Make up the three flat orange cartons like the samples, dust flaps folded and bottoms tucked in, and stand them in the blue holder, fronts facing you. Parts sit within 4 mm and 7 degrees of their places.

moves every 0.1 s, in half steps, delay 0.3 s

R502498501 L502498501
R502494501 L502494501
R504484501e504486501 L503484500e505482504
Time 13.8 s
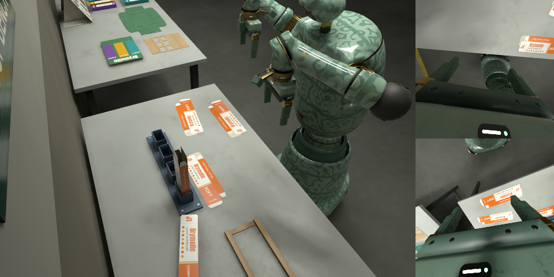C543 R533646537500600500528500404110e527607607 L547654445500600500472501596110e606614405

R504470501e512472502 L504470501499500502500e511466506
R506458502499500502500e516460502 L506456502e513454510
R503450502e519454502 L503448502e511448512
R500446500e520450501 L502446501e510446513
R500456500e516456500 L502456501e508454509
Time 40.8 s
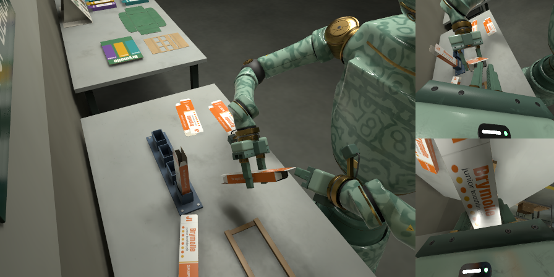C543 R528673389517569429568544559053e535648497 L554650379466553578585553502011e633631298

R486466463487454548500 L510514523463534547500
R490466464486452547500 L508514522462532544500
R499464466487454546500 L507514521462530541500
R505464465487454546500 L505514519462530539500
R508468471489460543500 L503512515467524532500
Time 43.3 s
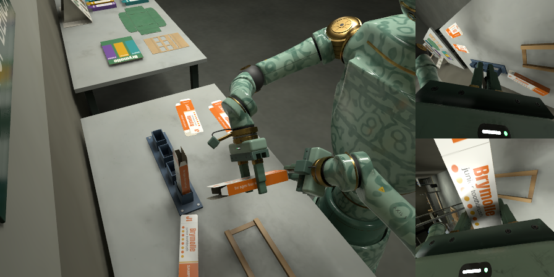C543 R524657371517569430457570558053e530642476 L548663390457570558471550418011e619638306

L495502491
L498504493
L499506492
L502508491501498498500
L502508491508486486500
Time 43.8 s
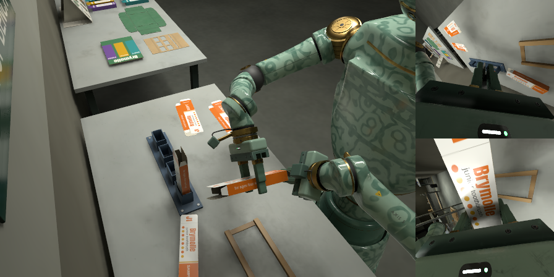C543 R524657371517569430457570558053e530642476 L545664388457570558471550418011e619638306

L502506491517472475500
L501506493522462469500
L502506494526458467500
L501504496529454464500
L501502496527454463500
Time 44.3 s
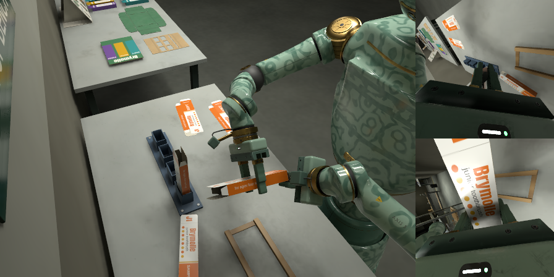C543 R524657371517569430457570558053e530642476 L545666385458570558493561421011e621638305

L504500501526458464500
L507496508523462467500
L504492514517474478500
L502488514
L498490509493512509500
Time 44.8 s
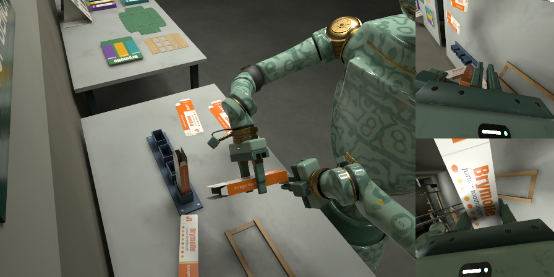C543 R524657371517569430457570558053e530642476 L546667385457570557539571442011e622638305

L497496500479532527500
L498502496473544537500
L497502495471548540500
L497502495469550542500
L495500493468552544500
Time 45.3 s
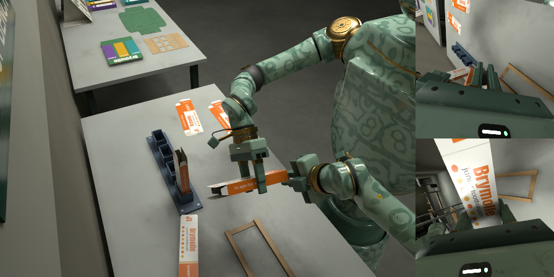C543 R524657371517569430457570558053e530642476 L546665386457570558525570433011e620638305

L495500493469548539500
L495500493470544538500
L495500496475540534500
L497498498480534528500
L502498501
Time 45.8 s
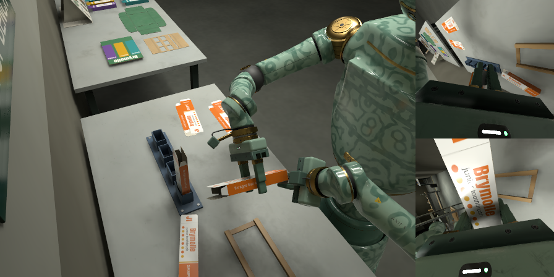C543 R524657371518569430457570558053e530642476 L544666385458570557473551418011e621638305

L508498506499500502500
L511498512506490492500
L511496512510484487500
L508494512514480483500
L504492511512478482500
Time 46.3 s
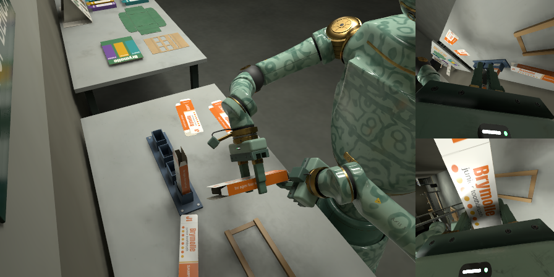C543 R524657371517569430457570558053e530642476 L545666385458570558454538420011e621639305

L502494507508484486500
hold
L500500500505494494500
L496498499507488491500
L494498498506490492500
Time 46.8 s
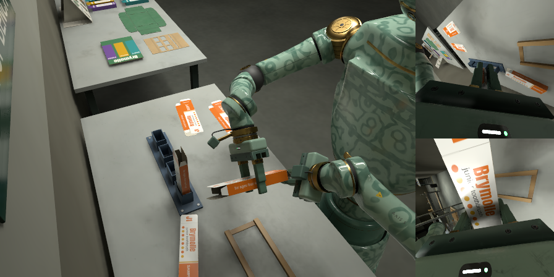C543 R524657371517569430457570558053e530642476 L546664387458570557472550418011e620638306

L495500496504494495500
L498502496
L501502496
L501502496
L499502494
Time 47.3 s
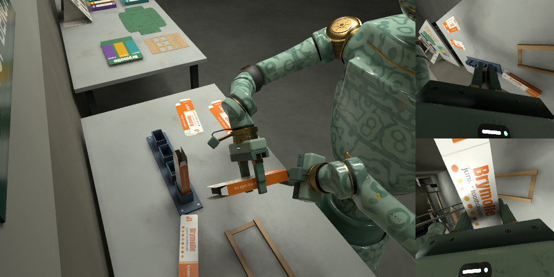C543 R524657371517569430457570558053e530642476 L545664387458570557480555419011e619638306

L493500492
L488498493
hold
hold
L503500500
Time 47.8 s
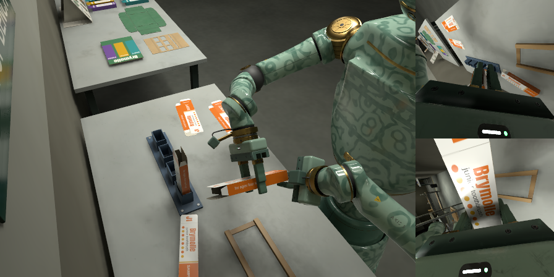C543 R524657371517569430457570558053e530642476 L544665385458570557480555419011e620638305

L510502503
L528508510
L542512515
L531508512
hold
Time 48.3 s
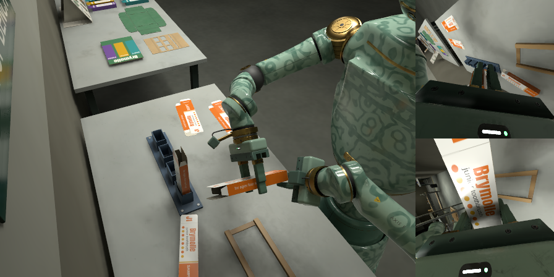C543 R524657371517569430457570558053e530642476 L546666386458570557480555419011e621638305

hold
hold
L514484488
R500498503500500503500 L530468472501498498540
R494496508500504510500 L536454457507490491540
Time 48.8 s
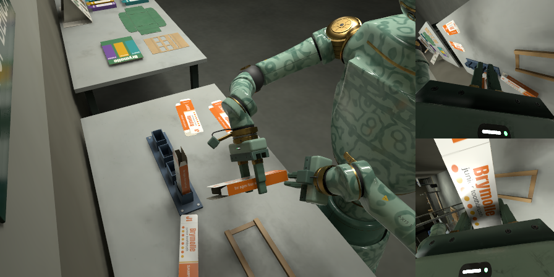C543 R524657371517569430457570558053e530642476 L549667387458570557480555419011e623639305

R484494518498510522500 L532448446514478483539
R470496535498520542500 L512450440525462469500
R456500549500528558500e505514552 L492460440535448456500
R447508560502532568500e513524551 L474468439542438447500
R446518565504534572500e521534545 L466474437545434444500
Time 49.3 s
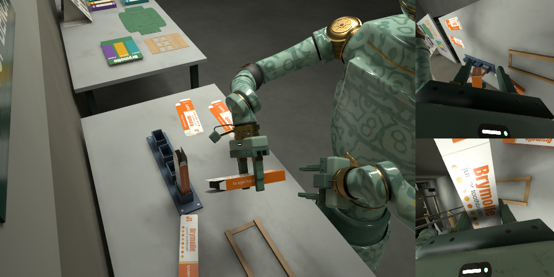C543 R521656373506570429452565560053e530642478 L556657377457570557495561421055e632632299

R447530567508538573500 L463474437546432442500
R448542569511540573500 L464474439547430440500
R456548562513536564500 L464474439547430440500
R464550555512532556500 L464476439547430440500
R476538540510524539500 L467478445543438445500
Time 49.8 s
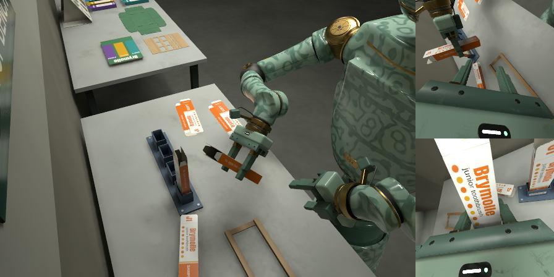C543 R507662392438554443446523581053e536651492 L548649359457568559570566475055e635623296

R486528527507516523500 L472480452537446453500
R493514512504508511500 L480486467526464467500
L488490480516478480500
L495496491507488491500
hold
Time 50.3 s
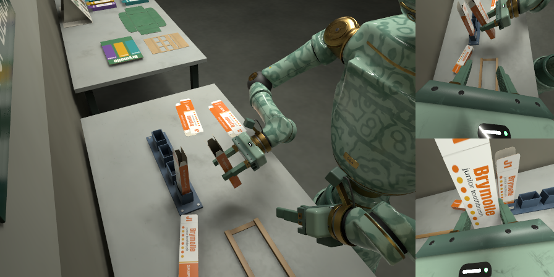C543 R501671401415535460458501591053e542659494 L540644346457567561590528533055e633619295

hold
hold
R491498511498500503500
R479498524497500508500
R461498543496500512500
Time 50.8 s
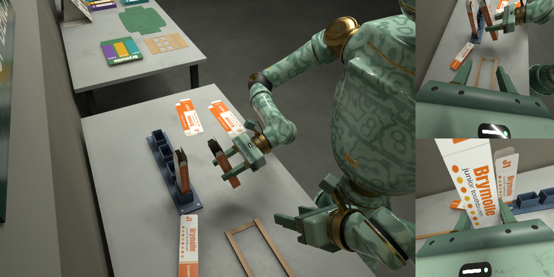C543 R500671401415534461458500591053e542659494 L539643344456566561589521541055e632618295

R443496559495500516500
R433496569492500519500
R430496572491500521500
R430496572491500521500
R429496567491500521500
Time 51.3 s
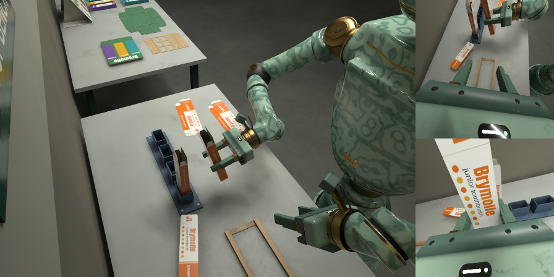C543 R491671411412524460459499591053e541655503 L539643344456566561589521541055e633618295

R429498551494500518500
R428500533496500512500
R431500507497500508500
R435500489
R445506482
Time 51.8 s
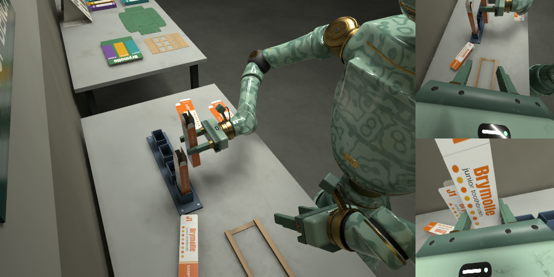C543 R472670427409506459459498591053e543649516 L539643344456566561589521541055e633618295

R457510484 L502498501
R476518489
R492522494
R501526498
R502528501
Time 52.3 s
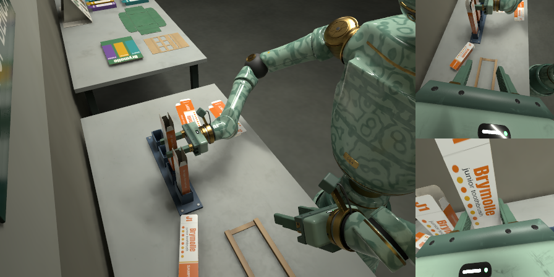C543 R457672425409503459459498591053e539649508 L539643344456566561589521541055e633618295

R502534501e503510487
R502542501e502512484
R502542501
R502540501
R501530498
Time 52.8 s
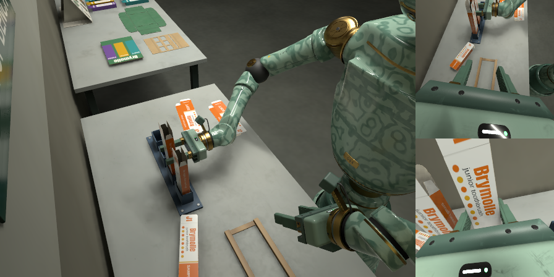C543 R456680425409503459459499591053e540652506 L539643344456566561589521541055e633618295

R500518500
R500508500
hold
hold
R500500500500500500500
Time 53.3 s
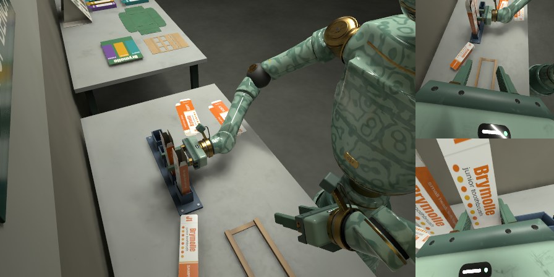C543 R457688425409503459459499591053e541655502 L539643344456566561589521541055e633618295

hold
hold
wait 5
R500500500500500500515
hold
hold
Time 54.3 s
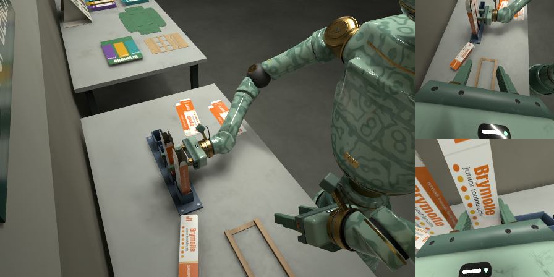C543 R456688425409503459459499591053e541655502 L539643344456566561589521541055e633618295

hold
R502496501
R517496508
R542496518
R565492531
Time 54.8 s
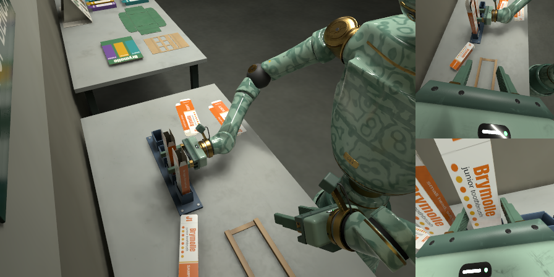C543 R456688425409503459459499591068e541655502 L539643344456566561589521541055e633618295

R577488538498500499517
R572490542489500488500
R558494543471502475500
R541502548454506458500
R529508554439512444500e521474555
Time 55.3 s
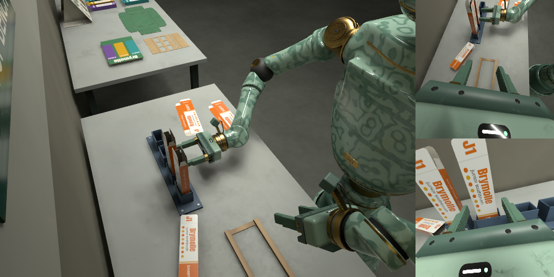C543 R472686432409505459459503591085e547654516 L539643344456566561589521541055e633618295

R522512556431518435500e519468551
R519512556430522434500e520468549
R519512553431528435500e521468545
R521514555433532437500e519466541
R521512555434538438500e516462538
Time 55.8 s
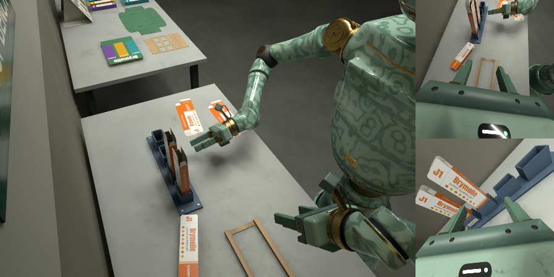C543 R480688446412528461487565575085e554648530 L539643344456566561589521541055e633618295

R521512555437542438500
R521512555439548439500
R521512557440552440500
R522512556446556442500
R522510556448560443500
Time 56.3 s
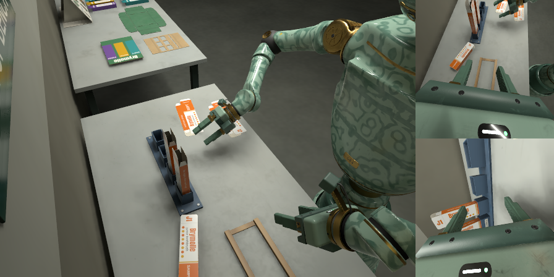C543 R486691460423553465550585518085e558638540 L539643344456566561589521541055e633618295

R524510557451566443500
R525510555454568446500
R525510555458572446500
R524510557460574448500
R525510555463578450500
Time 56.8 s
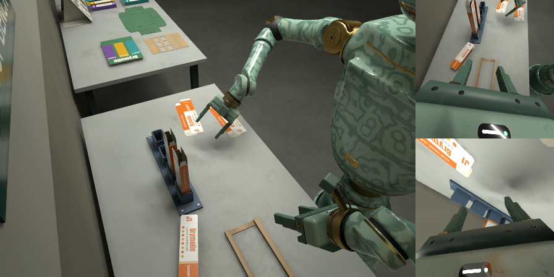C543 R492694475439574473574542447085e561626546 L539643344456566561589521541055e633618295

R525510555469582452500
R525508555475582455500
R527508557479584455500
R527508557482588458500
R527506557487590459500
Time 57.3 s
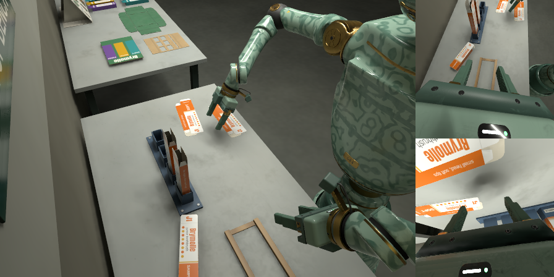C543 R497696488458589482531495405085e562618548 L539643344456566561589521541055e633618295

R527506557491590463500
R525506555497590465500
R525506553502588468500
R522504546504580472500
R518502535505560481500
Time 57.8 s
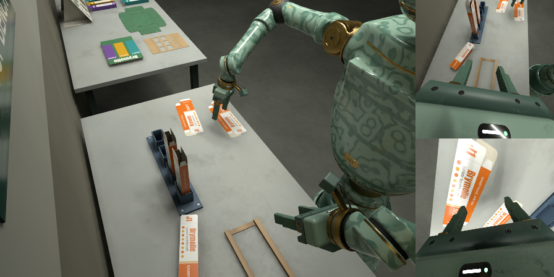C543 R505698504485599494442486420085e563613549 L539643344456566561589521541055e633618295

R511500524504540488500
R506500512503522492500
R502500504
hold
hold
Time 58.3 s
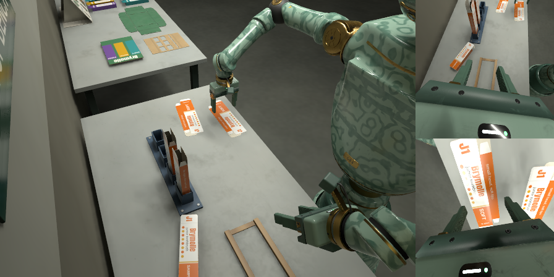C543 R508699512499600499410499456085e562613549 L539643344456566561589521541055e633618295

R499500502
R489500501
R474500500500502500500
R452502500500506500500
R430504501502508501500
R419506499502508501500
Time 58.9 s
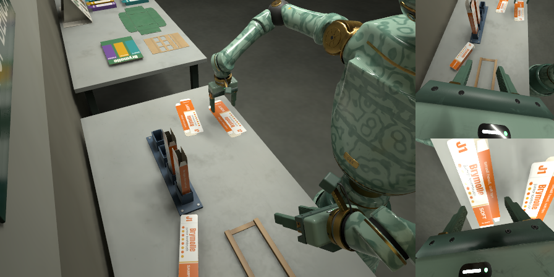C543 R506699513500600500409500458085e562617548 L539643344456566561589521541055e633618295

R412506499502508501500
R409504499500508503500
R410502500500510503500
R420502501502508501500
R432502499503506502500
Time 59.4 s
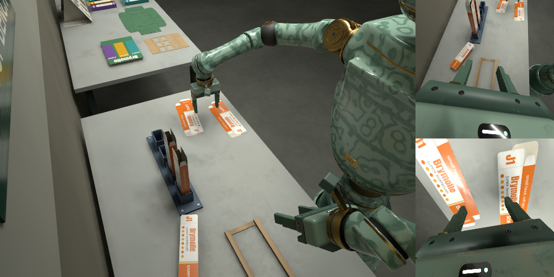C543 R487701513501600500406500465085e555631540 L539643344456566561589521541055e633618295

R452502500503504502500
R472500500
R486498502
hold
hold
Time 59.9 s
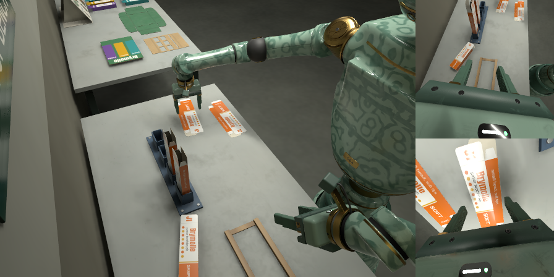C543 R470702513500600500404500471085e541639522 L539643344456566561589521541055e633618295

hold
hold
R502500501
R502498501
R502498501
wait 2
R510500500
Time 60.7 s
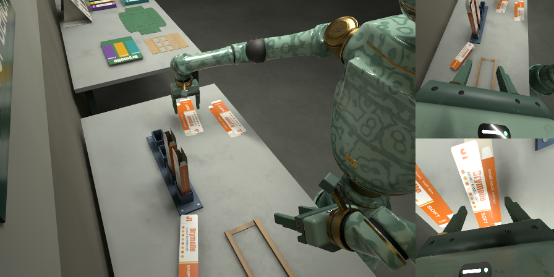C543 R469702514500600500404500471085e541639521 L539643344456566561589521541055e633618295

R523504500
R540508501500498500500
R554510499498496499500
R565512498498494499500
R571512497498492499500
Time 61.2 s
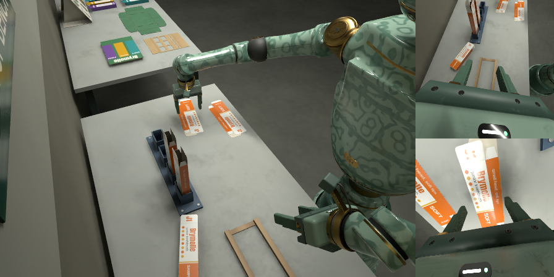C543 R473702514500600501405500470085e544639526 L539643344456566561589521541055e633618295

R570514499498492499500
R570514499498494499500
R571514497498494499500
R571512497498494499500
R570512499498494499500
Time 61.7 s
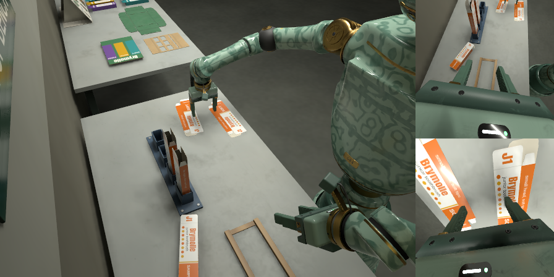C543 R491706513500600500407500464085e555634540 L539643344456566561589521541055e633618295

R567512499498494499500
R557510499
R538508500498496499500
R520510501
R507512501
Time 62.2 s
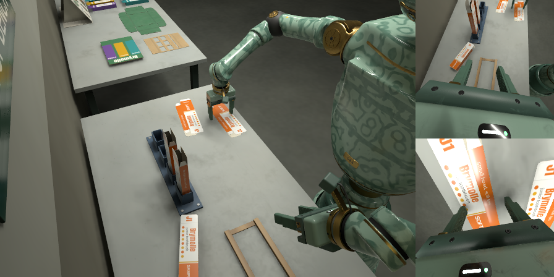C543 R507709512500600500409500459085e561624547 L539643344456566561589521541055e633618295

R503512500
R502512501501500498500
hold
R502512501501500496491
hold
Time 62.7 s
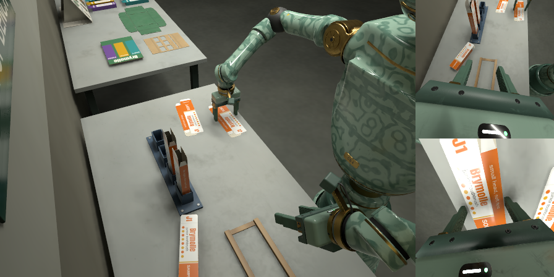C543 R510711512499600499409499458084e562621548 L539643344456566561589521541055e633618295

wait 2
R504502501501500496497
R504490501
R503468500500496497500
R501448496500490500500
R503448490497474500500
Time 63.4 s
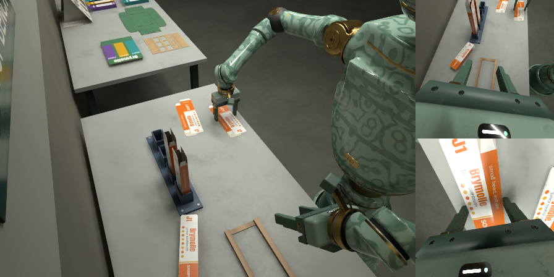C543 R510711511500600500409500458078e562621548 L539643344456566561589521541055e633618295

R505462481496458499500
R505476471493438499500
R507488465490424500500
R510494462492416501500
R509494459490414503500
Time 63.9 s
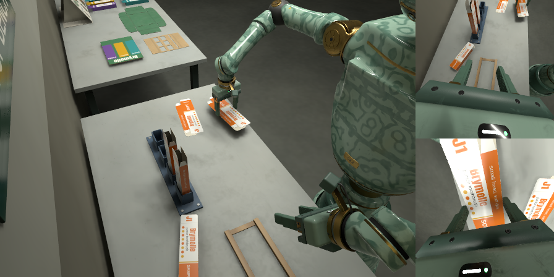C543 R511701509500600499418500442078e562614549 L539643344456566561589521541055e633618295

R509494459489414504500
R508496461489414504500
R510496462488414506500
R510496462489416507500
R510496462488420508500
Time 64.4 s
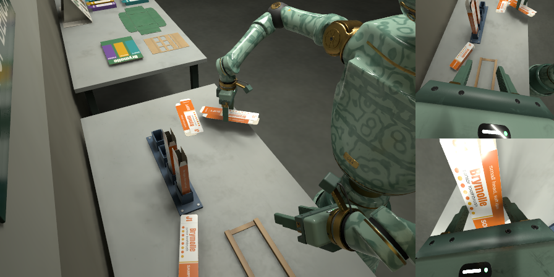C543 R513699499502600492480493402078e562617548 L539643344456566561589521541055e633618295

R509496463490424510500
R507494465490430510500
R506494467491436508500
R506494467491444508500e493514492
R506494467491448508500e492514491
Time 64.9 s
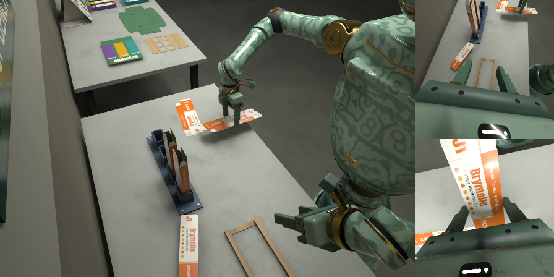C543 R516698488503599485558486419078e561623547 L539643344456566561589521541055e633618295

R506492467492456507500
R506492464492464507500
R504490462491466505500
R505492461491468505500
R505490461492472507500
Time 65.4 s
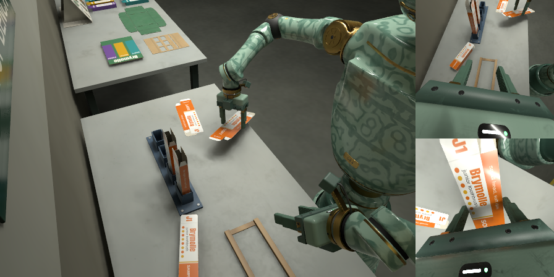C543 R517696480505598480587486453078e559627545 L539643344456566561589521541055e633618295

R504488460492474507500
R502488458492476504500
R504490457492476504500
R504490457492478504500
R504488460491478505500
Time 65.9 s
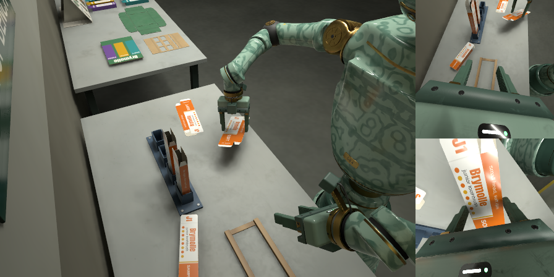C543 R518694469506597474598490483078e556634541 L539643344456566561589521541055e633618295

R504488460491478505500
R504488460492480507500
R502488458492480507500
R502486458491480505500
R504488460491480505500
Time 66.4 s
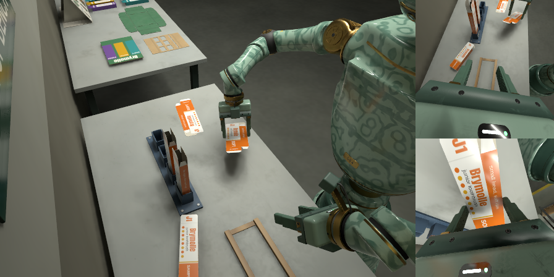C543 R519691459507595469600493502078e554639536 L539643344456566561589521541055e633618295

R505488458492480507500
R504488457492480507500
R504486457492480507500
R504488457491480505500
R504488457489480507500
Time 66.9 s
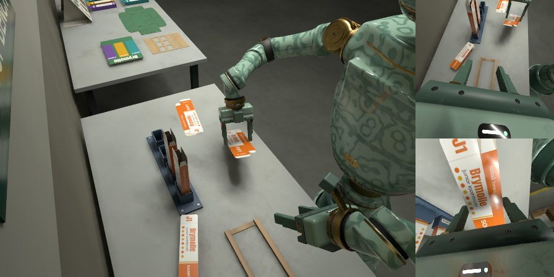C543 R520688447508593464597500523078e550645528 L539643344456566561589521541055e633618295

R504488457491480508500
R504486457491478508500
R504486453490478510500
R504486453490478510500
R504484453490478510500e491520463
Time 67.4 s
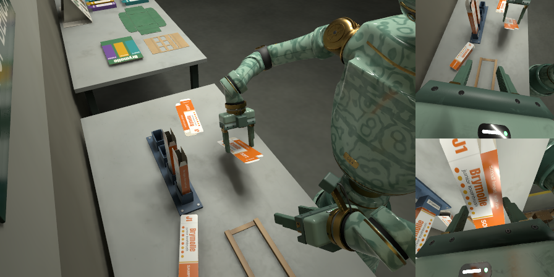C543 R520685437510590459592508538078e547648522 L539643344456566561589521541055e633618295

R504484453490478510500e493520461
R504484450488478511500
R504484447487476513500
R505484445487476513500
R505484445487476513500
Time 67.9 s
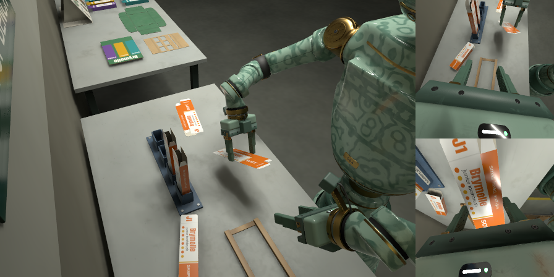C543 R521682424511588453581519555078e544653513 L539643344456566561589521541055e633618295

R506482444486474514500
R505480443486472517500
R505478443485470519500
R506476441485468519500e497510446
R506472441484466523500e498510445
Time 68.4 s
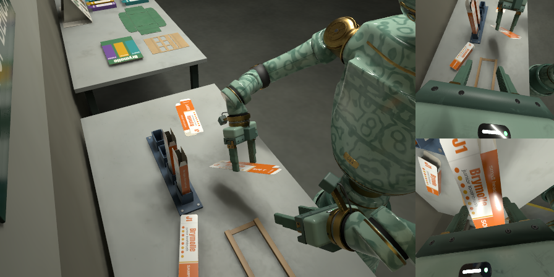C543 R522678409513583446564535569078e542656501 L539643344456566561589521541055e633618295

R504468440483462528500
R503464438481460531500
R503462438480456532500
R504458440479454537500 L497504508
R505458443480454538500 L493508512
